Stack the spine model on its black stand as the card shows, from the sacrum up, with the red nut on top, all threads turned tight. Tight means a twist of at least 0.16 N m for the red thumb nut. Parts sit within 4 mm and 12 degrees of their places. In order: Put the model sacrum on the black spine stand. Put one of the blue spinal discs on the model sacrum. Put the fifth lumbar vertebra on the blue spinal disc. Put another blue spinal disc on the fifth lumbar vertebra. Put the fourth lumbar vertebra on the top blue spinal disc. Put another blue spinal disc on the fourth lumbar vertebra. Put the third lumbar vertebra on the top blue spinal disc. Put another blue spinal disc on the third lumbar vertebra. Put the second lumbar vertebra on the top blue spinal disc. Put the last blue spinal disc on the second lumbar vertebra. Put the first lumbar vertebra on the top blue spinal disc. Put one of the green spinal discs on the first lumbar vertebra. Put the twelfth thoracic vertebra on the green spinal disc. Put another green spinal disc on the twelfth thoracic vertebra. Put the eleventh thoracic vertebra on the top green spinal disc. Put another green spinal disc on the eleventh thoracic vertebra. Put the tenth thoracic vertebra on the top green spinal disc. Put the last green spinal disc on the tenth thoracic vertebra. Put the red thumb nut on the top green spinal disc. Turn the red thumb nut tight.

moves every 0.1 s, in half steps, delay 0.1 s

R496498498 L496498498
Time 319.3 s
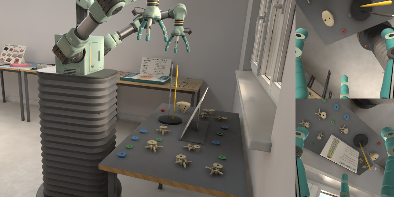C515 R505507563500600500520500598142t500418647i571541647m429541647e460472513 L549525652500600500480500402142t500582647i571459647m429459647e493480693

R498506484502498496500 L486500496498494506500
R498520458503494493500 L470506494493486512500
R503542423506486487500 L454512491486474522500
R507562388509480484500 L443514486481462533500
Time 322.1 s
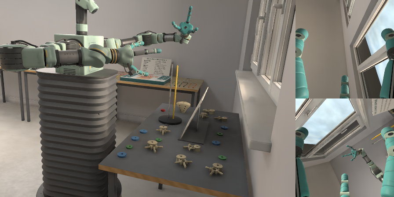C515 R503525519586499550454537581142t500418647i571541647m429541647e386528464 L559479635491455411568563462142t500582647i571459647m429459647e498511709

R548472438490538478500 L598474531473476554500
R559476427484544482500 L613478540469474563500
R566484417479550489500 L626488547464472569500
R570494413473552497500e556488496 L629498553462472573500e509506484
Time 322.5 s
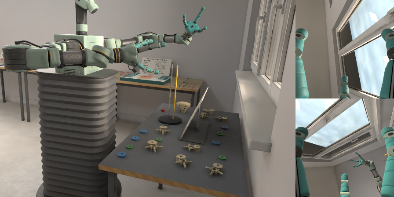C515 R512521508595490531477547585142t500418647i571541647m429541647e390528463 L577474640519444419551575459142t500582647i571459647m429459647e498513708

R567504415472552505500e559466499 L629514555461474575500e510504482
R565512419468552514500 L623528557461476577500
R564518423463550521500 L615542556461478577500
R562526426459548530500 L609556555460478579500
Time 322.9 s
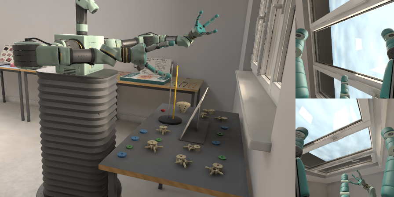C515 R524522494600496505499560580142t500418647i571541647m429541647e398525463 L600477649554444437523582447142t500582647i571459647m429459647e500514706

R555532443458540537500 L600570551460480579500
R552536455459534541500 L590582545460482579500
R546538468458528547500 L576594537460484579500e512508477
R541536476459522550500 L562600529461486577500e515504474
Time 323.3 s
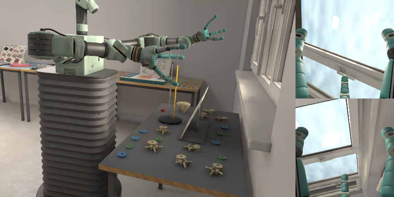C515 R533528483597515481501578563142t500418647i571541647m429541647e410517464 L618490658581462456495571430142t500582647i571459647m429459647e502515704

R531530489462516549500e579442529 L543596516466490570500e512492477
R523524497468510545500e569452527 L527586507470494561500
R519522506470506544500e568460529 L517582501474494556500
R518522514467502551500e574456536 L509592495471494562500
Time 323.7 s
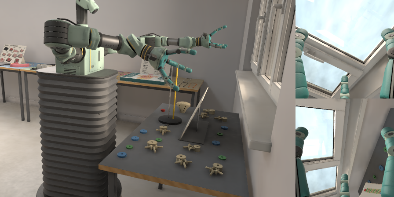C515 R539535480588535467483587546142t500418647i571541647m429541647e423507468 L627507662593490465474550417142t500582647i571459647m429459647e503515701

R518522525461498560500e585454545 L500606485467494571500
R516518539459490570500e591446556 L487616475464496578500
R512516553460484574500 L473618462464500580500
R506508568461478575500 L458612451465502581500e516518472
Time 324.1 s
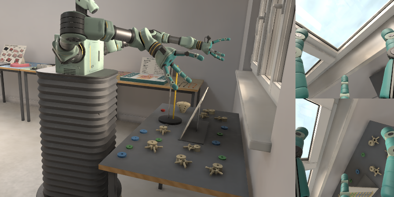C515 R542539484573554459452584526142t500418647i571541647m429541647e434500474 L627526659592521466462520410142t500582647i571459647m429459647e504508696

R501502579464474574500 L444604443468506580500e517532475
R495494587467468573500 L433592439471508577500e517536475
R492490590473466569500 L426580438476510570500e517538475
R489488582478466560500 L429560441481510559500e517536475
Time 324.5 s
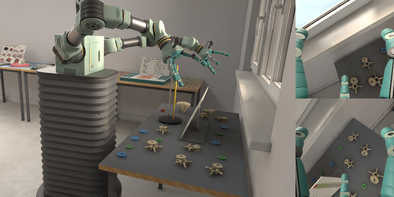C515 R542540496552572455419559500142t500418647i571541647m429541647e448488487 L619545649574552457458485411142t500582647i571459647m429459647e506510693

R489488571483470549500 L437542449484510548500
R490488554489476537500 L449528463490508535500
R492490540492484525500 L462516473492508525500
R492492523496490514500 L474506485
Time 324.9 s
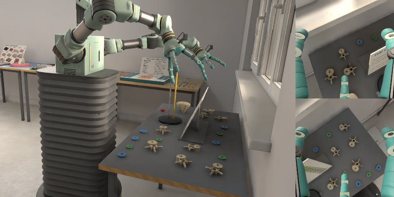C515 R540539508538581455408533481142t500418647i571541647m429541647e456481498 L609553641555565448460466415142t500582647i571459647m429459647e507514691

L486500492
hold
R498498499
hold
hold
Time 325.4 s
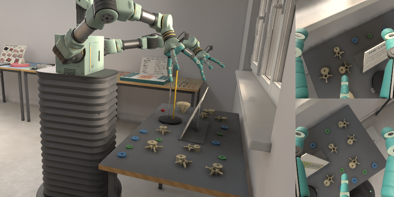C515 R540539510536582455407529477142t500418647i571541647m429541647e457480501 L607554640552567446460463416142t500582647i571459647m429459647e507515691

hold
hold
R494496498 L492494499
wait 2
R496496500
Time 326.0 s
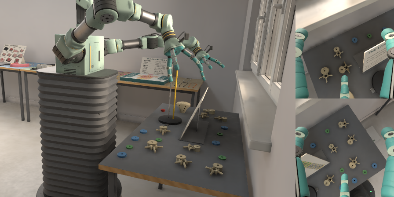C515 R540539510536582455407529477142t500418647i571541647m429541647e457480501 L606554639551567446460463416142t500582647i571459647m429459647e507514691

L496496500
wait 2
R498494499 L496494500
R496484498e509492504 L496484500e505498489
R496468498e509476504 L496466500e505482489
R496450500e507458505 L494448499e506464487
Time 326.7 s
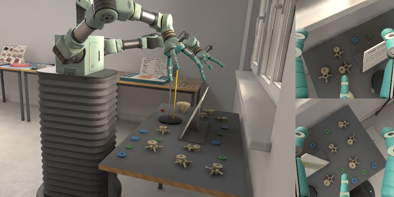C515 R540538510536582455407529477142t500418647i571541647m429541647e457480501 L606553640552567446460463416142t500582647i571459647m429459647e507514691

R496438500e507452505 L494436499e506454485
R497440501e508452506 L494438499e506452485
R498442499e509454504 L496442498e506454485
R498448499e509454504 L496446498e506454485
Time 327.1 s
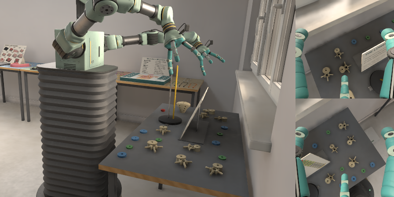C515 R539529510536582455407529477142t500418647i571541647m429541647e457472501 L606544640551567446460463416142t500582647i571459647m429459647e507507691

R498448499e509456504 L496448498e506456487
R496450500e509456504 L494448499e506456487
R496450500e509458504 L494450499e505458489
R496450500e509458504 L494450499e506460487
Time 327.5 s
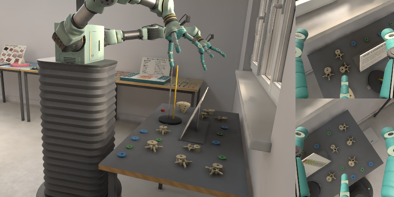C515 R540521510536582455407529477142t500418647i571541647m429541647e457463501 L606535640551567446460463416142t500582647i571459647m429459647e507498691

R496452498e510460502 L496452500e506462487
R498456499e510460502 L496454500e506462487
R498466499e513464501 L496464498e507464488
Le507478488
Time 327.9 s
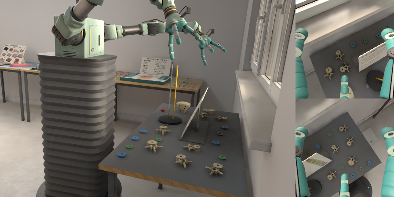C515 R539513510536582455407529477142t500418647i571541647m429541647e457456501 L606528640551567446460463416142t500582647i571459647m429459647e507490691

hold
hold
hold
hold
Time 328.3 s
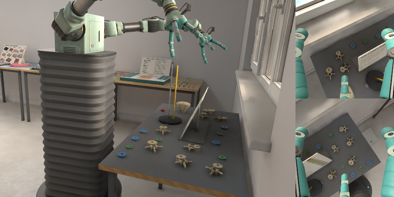C515 R540511510536582455407529478142t500418647i571541647m429541647e457452501 L606526639551567446460463416142t500582647i571459647m429459647e507487691

L494494499
R496494500
B499504499
B496514496
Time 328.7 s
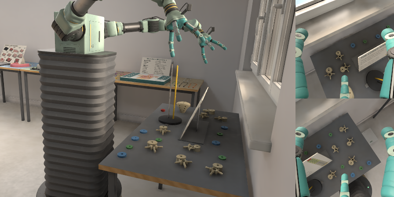C515 R540511510536582455407529477142t500418647i571541647m429541647e457452501 L606525640552567446460463416142t500582647i571459647m429459647e507487691

B492527491
B489540487
B486550484
B484558482
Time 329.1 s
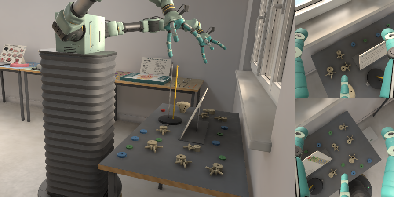C515 R537511515535582455406529480142t500418647i571541647m429541647e454452509 L606525643550567445458464417142t500582647i571459647m429459647e508487699

L495498507499500502500 B482562481
B482563481
B483560481
B485554482
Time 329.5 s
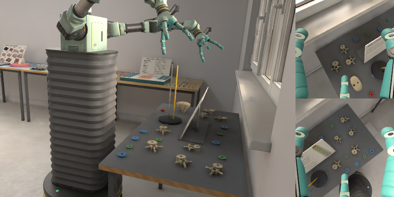C515 R530510536533582453406529484142t500418647i571541647m429541647e447452532 L606525660547567442454462419142t500582647i571459647m429459647e511487718

B487546485
B490535489
L496496494 B494523493
hold
